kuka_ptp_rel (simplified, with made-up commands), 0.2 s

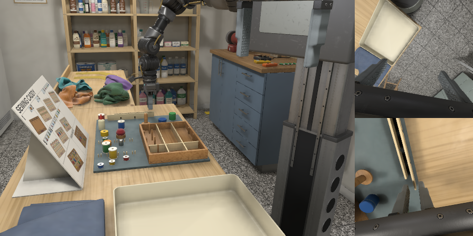R joints 59 93 -117 92 -32 0 -68, 188 -674 64, 0 0 -100, -40 -91 0, 20. L joints 127 27 -119 98 -75 30 156, 538 245 446, 0 0 -100, 0 100 0, 110. Torso joints 877. Base. Camera 928 524 505, -57 -75 -34, -80 60 1

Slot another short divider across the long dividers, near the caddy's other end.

R: PTP_REL {A1 -0.24, A2 -0.35, A3 -0.24, A4 -0.26, A5 0.48, A6 0.03, A7 0.16}
